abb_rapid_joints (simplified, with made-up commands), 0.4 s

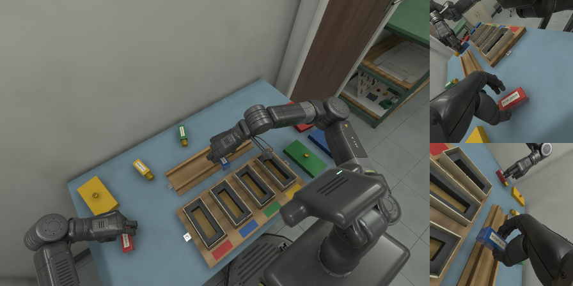R joints 110 33 -75 108 90 -67 -11, 508 -5 906, 28 -3 -96, 12 99 0, 27, tips 15 25 124, 24 67 125, 7 67 125, -11 42 56, -22 42 51. L joints 103 68 -75 75 124 -104 -89, 482 409 854, 1 0 -100, 25 97 0, 44, tips 15 -18 125, 24 -76 125, 6 -76 125, -10 -40 66, -22 -39 59. Torso joints 125. Base. Camera 206 227 1586, 45 -31 -84, -58 -81 -1
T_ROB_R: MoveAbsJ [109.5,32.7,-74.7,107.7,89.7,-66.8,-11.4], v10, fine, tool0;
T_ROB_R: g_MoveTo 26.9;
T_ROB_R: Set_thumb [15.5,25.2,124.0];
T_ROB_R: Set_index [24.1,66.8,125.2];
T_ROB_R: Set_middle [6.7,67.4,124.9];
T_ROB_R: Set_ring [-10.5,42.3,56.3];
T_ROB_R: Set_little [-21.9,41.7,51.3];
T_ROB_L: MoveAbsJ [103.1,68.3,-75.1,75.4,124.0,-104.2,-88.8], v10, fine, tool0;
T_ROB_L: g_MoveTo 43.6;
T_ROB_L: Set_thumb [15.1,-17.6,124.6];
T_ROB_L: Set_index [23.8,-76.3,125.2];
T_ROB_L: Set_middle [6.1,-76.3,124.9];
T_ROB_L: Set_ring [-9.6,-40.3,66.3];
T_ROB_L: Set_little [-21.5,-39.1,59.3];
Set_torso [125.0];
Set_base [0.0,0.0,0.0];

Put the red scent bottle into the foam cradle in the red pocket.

T_ROB_R: MoveAbsJ [111.5,29.3,-74.6,121.3,86.6,-67.0,2.8], v300, fine, tool0;
T_ROB_R: g_MoveTo 12.4;
T_ROB_R: Set_thumb [16.6,42.4,119.2];
T_ROB_R: Set_index [22.8,57.6,122.6];
T_ROB_R: Set_middle [6.2,59.0,122.1];
T_ROB_R: Set_ring [-10.7,42.6,56.1];
T_ROB_R: Set_little [-21.5,41.7,51.2];
T_ROB_L: MoveAbsJ [102.9,68.1,-75.2,75.3,123.9,-104.1,-88.9], v10, fine, tool0;
T_ROB_L: g_MoveTo 43.7;
T_ROB_L: Set_thumb [14.9,-17.7,124.8];
T_ROB_L: Set_index [23.1,-76.3,125.2];
T_ROB_L: Set_middle [6.1,-76.8,125.3];
T_ROB_L: Set_ring [-9.7,-40.3,66.8];
T_ROB_L: Set_little [-21.4,-39.1,59.1];
